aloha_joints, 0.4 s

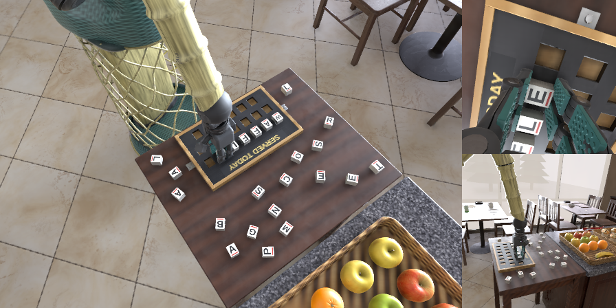R joints 137 5 -2 120 -7 -17 110, 623 -269 912, 0 0 -100, -95 33 0, 29. Torso joints 691. Base. Camera 950 -596 1768, -31 35 -89, 80 60 -4
[2.393, 0.091, -0.043, 2.100, -0.119, -0.290, 1.925, 0.26, 0.691, 0.000, 0.000, 0.000]

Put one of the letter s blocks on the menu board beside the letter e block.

[2.392, 0.090, -0.043, 2.100, -0.116, -0.289, 1.927, 0.36, 0.691, 0.000, 0.000, 0.000]
